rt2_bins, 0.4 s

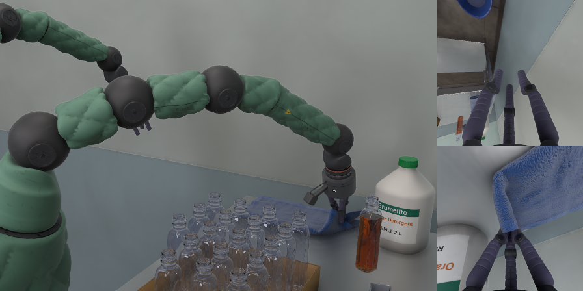R 543 -728 42, 33 -7 -94, 17 98 -1, 6. L 721 -80 182, 29 -28 -91, 85 52 11, 32. Camera -854 -816 621, 92 28 -28, 30 -95 2

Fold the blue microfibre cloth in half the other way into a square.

0 128 128 127 129 127 127 243 128 128 128 128 128 128 176
